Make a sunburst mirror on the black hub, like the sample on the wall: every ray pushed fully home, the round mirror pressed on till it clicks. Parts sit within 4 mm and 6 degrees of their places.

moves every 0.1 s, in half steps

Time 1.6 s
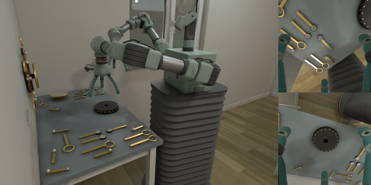C520 R459572561500600500529500404142t500418647i571541647m429541647e509488605 L453582474500600500471500596142t500582647i571459647m429459647e499526420

R504498498 L504498498
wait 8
Rt500501500i499500500m501500500 Lt500499500i499501500m501501500
Rt500509500i492496500m508496500 Lt500491500i492505500m508505500
Rt500512500i490494500m510494500 Lt500488500i490506500m510506500
Rt500511500i491494500m509494500 Lt500489500i490505500m510505500
Rt500508499i491495499m509495499 Lt500492500i491505500m509505500
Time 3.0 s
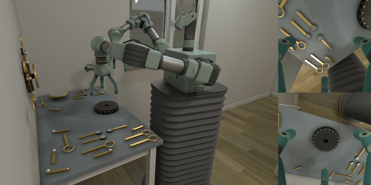C520 R459572561500600500529500404125t500430647i561535647m439535647e509488605 L453582474500600500471500596125t500571647i561465647m439465647e499526420

Rt500506500i491495500m509495500 Lt500494500i490505500m510505500
Rt500505500i491495500m509495500 Lt500495500i490506500m510506500
Rt500506500i490494500m510494500 Lt500495500i491506500m509506500
Rt500507500i490494500m510494500 Lt500493500i490506500m510506500
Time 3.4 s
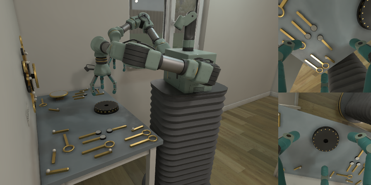C520 R459572561500600500529500404104t500437647i550529647m450529647e509488605 L453582474500600500471500596104t500563647i550471647m450471647e499526420

Rt500508500i490494500m510494500 Lt500492500i490506500m510506500
Rt500508500i490494500m510494500 Lt500492500i490506499m510506499
Rt500508500i490494500m510494500 Lt500492499i490506494m510506494
Rt500508500i491495500m509495500 Lt500492500i489506490m511506490
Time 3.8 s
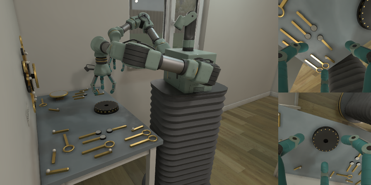C520 R459572561500600500529500404079t500447647i539522647m461522647e509488605 L453582474500600500471500596078t500554647i538478645m462478645e499526420

Rt500508500i496497500m504497500 Lt500491500i489506487m511506487
Rt500511500i497498500m503498500 Lt500488495i490505491m510505491
Rt500501499i497499499m503499499 Lt500488491i497502495m503502495
Rt500511498i483491495m517491495 Lt500488488i497502498m503502498
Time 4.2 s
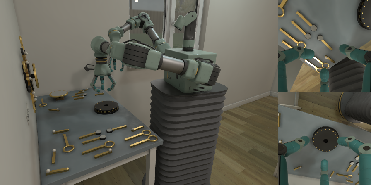C520 R459572561500600500529500404064t500457647i533519647m467519647e509488605 L453582474500600500471500596051t500540642i526485633m474485633e499526420

Rt500504500i499500500m501500500 Lt500488490i497502499m503502499
Lt500492496i498501499m502501499
Rt500501501i508504502m492504502 Lt500495501i490506495m510506495
Lt500506503i499500500m501500500
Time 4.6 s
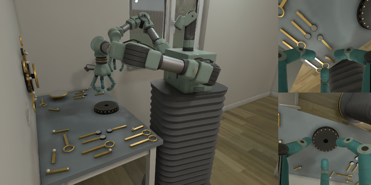C520 R459572561500600500529500404058t500461646i531518646m469518646e509488605 L453582474500600500471500596038t500529634i523487631m477487631e499526420

Rt500501500 Lt500501498
Lt500499497
Lt500496497
Lt500497499i501500501m499500501
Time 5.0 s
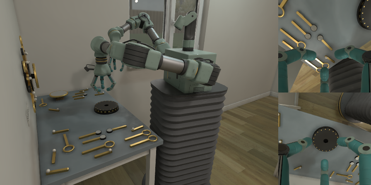C520 R459572561500600500529500404059t500462647i533519647m467519647e509488605 L453582474500600500471500596039t500529633i523486632m477486632e499526420

Lt500495499i497502499m503502499
Lt500499500i501500500m499500500
R501502499 Li501500500m499500500
R503510500e485514505
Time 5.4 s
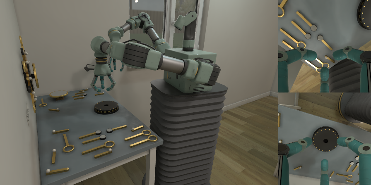C520 R459572561500600500529500404059t500462647i533519647m467519647e509488605 L453582474500600500471500596037t500527632i523487632m477487632e499526420

R503526500e477528514 L503506500
R504544498e470538516 L503520500
R504564498e464540511 L503540500
R503580497e458538505 L501558499
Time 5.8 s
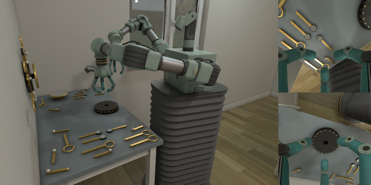C520 R459579561501600500529500404059t500462647i533519647m467519647e505493607 L453584474500600500471500596038t500527633i523487632m477487632e498528420

R501590499e452540500 L503574497
R501600499 L503588497
R503604500 L504598498
R504608498 L503602500
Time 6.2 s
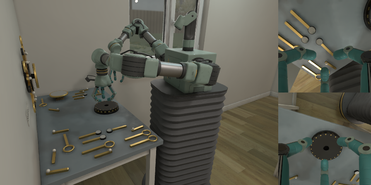C520 R458595561501600500529500404059t500462647i533519647m467519647e498499607 L452598474500600500471500596038t500527633i523487632m477487632e497537419

R504604498 L503602500
R504600498 L503602500
R504590498 L504594498
R503578500 L504584498
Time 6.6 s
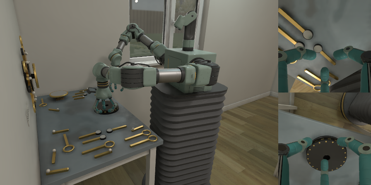C520 R458612561501600500529500404059t500462647i533519647m467519647e489507605 L452616474501600500471500596038t500527633i523487632m477487632e496548419

R503560500 L504564498
R503544500 L503546500
R504526498 L503526500
L501512499
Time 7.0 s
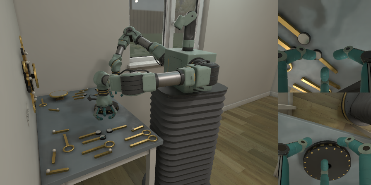C520 R458622561500600500529500404059t500462647i533519647m467519647e485512604 L452625474500600500471500596038t500527633i523487632m477487632e496554419

hold
hold
L504498498
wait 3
R504494498 L504496498
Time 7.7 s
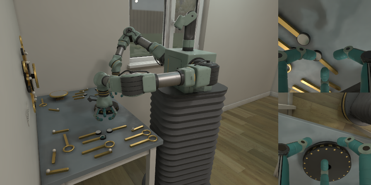C520 R459622561500600500529500404059t500462647i533519647m467519647e485513604 L452626474500600500471500596038t500527633i523487632m477487632e496555419

L505494497
hold
R504496498
hold
hold
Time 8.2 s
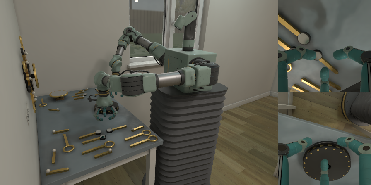C520 R459622561500600500529500404059t500462647i533519647m467519647e485512604 L453626473500600500471500596038t500527633i523487632m477487632e496554419

B500497504
B502486515
B504472530
B506459544
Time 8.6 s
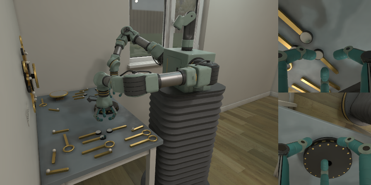C520 R453621560500600500534500406059t500462647i533519647m467519647e479512605 L452625472500600501466499594038t500527633i523487632m477487632e497554420

B507451553
B507448556
B507451552
B506460543
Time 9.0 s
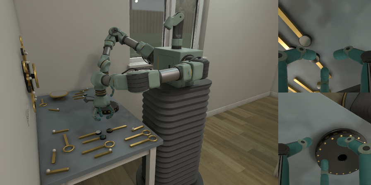C520 R436622561501600500547499412059t500462647i533519647m467519647e456512607 L448626474500600500453501588038t500527633i523487632m477487632e501554428

B504473530
B502488515
hold
hold
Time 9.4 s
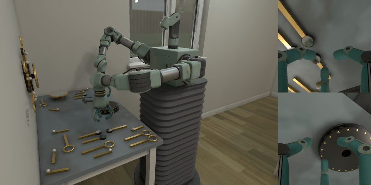C520 R433622559500600500551500414059t500462647i533519647m467519647e447512606 L448626472500600500449500586038t500527633i523487632m477487632e503554429

hold
hold
hold
hold
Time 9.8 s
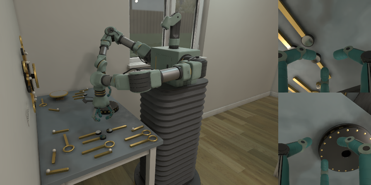C520 R432622560500600500551500414059t500462647i533519647m467519647e448512607 L448626473500600500449500586038t500527633i523487632m477487632e503554430

hold
hold
R502496504 L508504497500494500500
R497498516 L512510495500484500500
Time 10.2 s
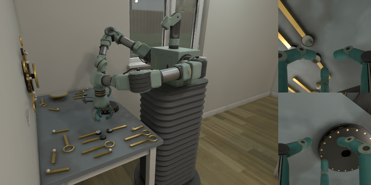C520 R433622559500600500551500414059t500462647i533519647m467519647e448512607 L448626472500600500448500585038t500527633i523487632m477487632e503554430

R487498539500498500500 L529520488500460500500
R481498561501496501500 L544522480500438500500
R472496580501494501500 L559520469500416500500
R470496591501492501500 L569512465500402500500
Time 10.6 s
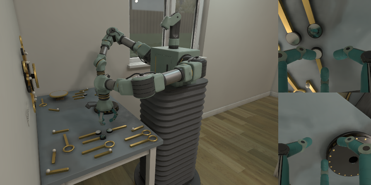C520 R429622570500600500553500415059t500462647i533519647m467519647e451513614 L455630469500600500421500562038t500527633i523487632m477487632e507558425

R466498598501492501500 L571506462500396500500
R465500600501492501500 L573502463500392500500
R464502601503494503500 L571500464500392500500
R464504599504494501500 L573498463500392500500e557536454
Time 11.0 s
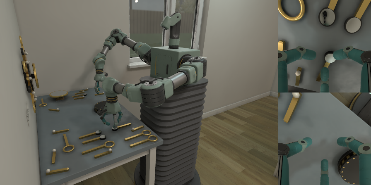C520 R422622586499600501557501418059t500462647i533519647m467519647e457516625 L467631463500600500400500505038t500527633i523487632m477487632e516563415

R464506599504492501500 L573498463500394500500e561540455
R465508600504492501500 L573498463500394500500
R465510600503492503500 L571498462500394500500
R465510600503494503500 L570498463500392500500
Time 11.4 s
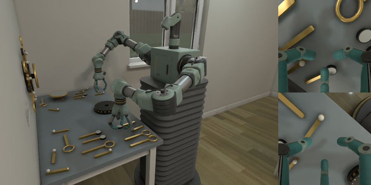C520 R416624603499600502560502420059t500462647i533519647m467519647e461520633 L478631457499600500415500447038t500527633i523487632m477487632e527570408

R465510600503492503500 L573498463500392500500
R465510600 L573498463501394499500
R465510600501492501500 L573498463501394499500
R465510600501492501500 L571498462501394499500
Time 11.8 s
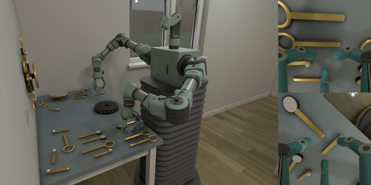C520 R409627620498600502563503423059t500462647i533519647m467519647e464525638 L490630451499600501462500408038t500527633i523487632m477487632e539575402

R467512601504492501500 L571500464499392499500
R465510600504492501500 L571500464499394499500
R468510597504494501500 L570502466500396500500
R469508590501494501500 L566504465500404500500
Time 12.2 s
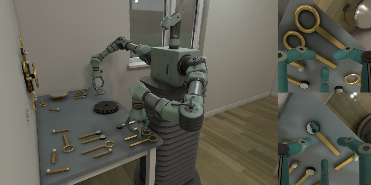C520 R403629636498600504567504425059t500462647i533519647m467519647e464531640 L501631445499600500521500402038t500527633i523487632m477487632e551580398

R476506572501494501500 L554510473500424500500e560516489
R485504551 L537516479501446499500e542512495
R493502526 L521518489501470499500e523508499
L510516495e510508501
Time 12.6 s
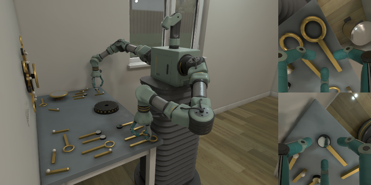C520 R400630644498600504568505427059t500462647i533519647m467519647e463537641 L507634442500600501550501413038t500527633i523487632m477487632e560583397

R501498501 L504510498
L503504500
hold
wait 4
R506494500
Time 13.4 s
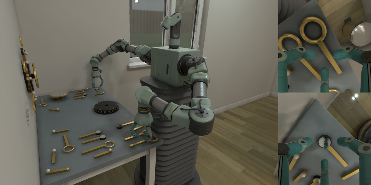C520 R400631645497600504568505427059t500462647i533519647m467519647e463537641 L507635442500600500551500414038t500527633i523487632m477487632e561583397

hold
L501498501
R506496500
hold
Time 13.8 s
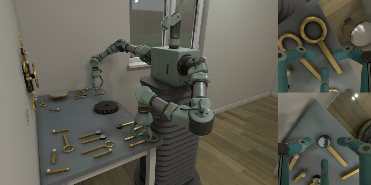C520 R400630645497600504568505427059t500462647i533519647m467519647e463537641 L507635442500600501551500414038t500527633i523487632m477487632e561583397

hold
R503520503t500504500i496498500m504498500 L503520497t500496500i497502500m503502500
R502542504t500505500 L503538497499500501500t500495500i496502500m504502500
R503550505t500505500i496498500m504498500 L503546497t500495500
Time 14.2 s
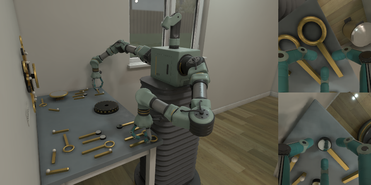C520 R400635645498600504568505427052t500466646i530517646m470517646e463539641 L507638442500600500551500414032t500523633i521488632m479488632e561585397

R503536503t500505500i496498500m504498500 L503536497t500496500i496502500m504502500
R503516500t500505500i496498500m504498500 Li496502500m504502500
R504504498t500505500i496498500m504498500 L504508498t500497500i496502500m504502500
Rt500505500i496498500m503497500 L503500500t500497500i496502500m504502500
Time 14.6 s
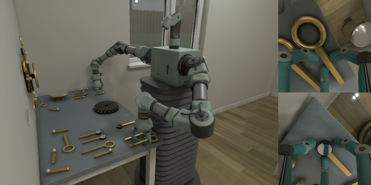C520 R400638645497600504568505427043t500472646i526515646m474515646e461541640 L507642441500600500551500414023t500520632i517490632m483490632e562587398

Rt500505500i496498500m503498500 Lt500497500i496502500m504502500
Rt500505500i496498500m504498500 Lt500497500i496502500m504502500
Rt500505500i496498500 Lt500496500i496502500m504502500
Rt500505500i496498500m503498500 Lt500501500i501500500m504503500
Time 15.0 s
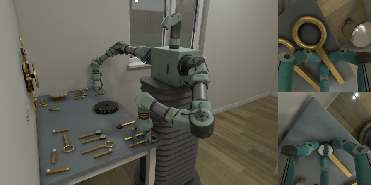C520 R400638645497600504568505427034t500478647i523513646m476514646e461542640 L507642441500600500551500414016t500517633i513492633m487492633e562587398

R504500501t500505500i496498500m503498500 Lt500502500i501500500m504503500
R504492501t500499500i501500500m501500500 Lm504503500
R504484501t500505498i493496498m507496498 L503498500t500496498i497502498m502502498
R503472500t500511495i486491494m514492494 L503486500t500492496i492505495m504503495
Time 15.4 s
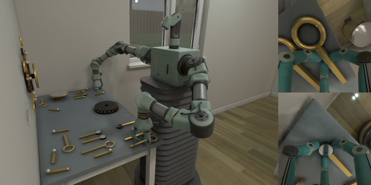C520 R400637646497600504568505427032t500479647i522513646m477513646e461541640 L507642442500600500551500414014t500518632i513492632m490494632e562587398

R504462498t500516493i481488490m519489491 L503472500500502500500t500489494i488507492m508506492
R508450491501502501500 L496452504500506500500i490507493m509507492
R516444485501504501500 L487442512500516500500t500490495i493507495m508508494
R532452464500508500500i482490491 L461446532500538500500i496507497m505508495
